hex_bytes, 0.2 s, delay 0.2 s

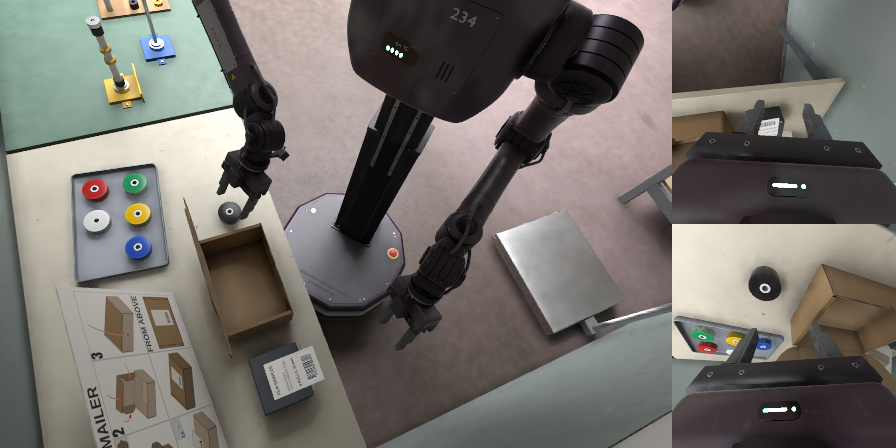R -114 917 474, -35 88 -32, 69 1 -73, 75. L 251 869 168, -22 88 -41, 38 -31 -87, 56. Base. Camera 1819, 13 90 42, 99 -15 0

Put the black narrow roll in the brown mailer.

8CE7A08B08008008005178008008008008008007EA800800800
